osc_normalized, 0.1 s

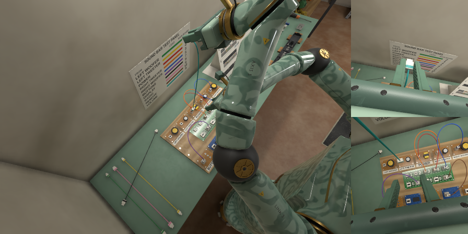R 566 52 289, 49 9 -87, 17 -98 0, 44. L 660 96 582, 83 15 -54, 17 -98 -1, 17. Base. Camera 357 392 869, 40 -28 -87, -66 -75 -6

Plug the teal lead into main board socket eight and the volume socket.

[0.000, 0.000, 0.000, 0.000, 0.000, 0.000, 0.20, 0.000, 0.000, 0.000, 0.000, 0.000, 0.000, 1.00, 0.000, 0.000, 0.000]
